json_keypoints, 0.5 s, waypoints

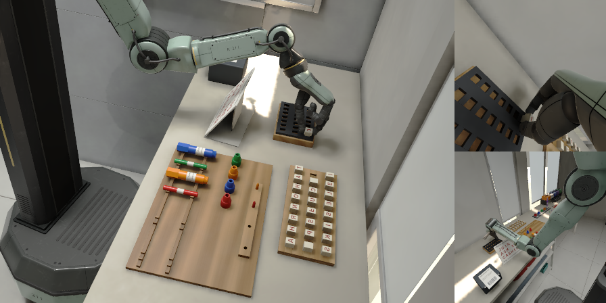R 710 142 51, 7 -30 -95, 99 13 3, 5, tips 20 39 149, 21 73 150, 8 54 76, -13 52 67. Base. Camera 767 -869 805, -20 72 -67, 93 36 11
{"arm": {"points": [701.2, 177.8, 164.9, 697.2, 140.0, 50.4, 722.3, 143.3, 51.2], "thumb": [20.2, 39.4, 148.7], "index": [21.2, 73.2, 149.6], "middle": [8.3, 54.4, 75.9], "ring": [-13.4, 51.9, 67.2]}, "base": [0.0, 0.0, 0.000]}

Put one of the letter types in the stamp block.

{"arm": {"points": [699.2, 191.5, 158.0, 699.4, 142.5, 48.0, 719.2, 145.2, 48.6], "thumb": [20.8, 52.0, 145.1], "index": [23.0, 61.9, 146.0], "middle": [8.2, 53.1, 76.4], "ring": [-13.4, 52.0, 67.2]}, "base": [0.4, 0.0, 0.001]}
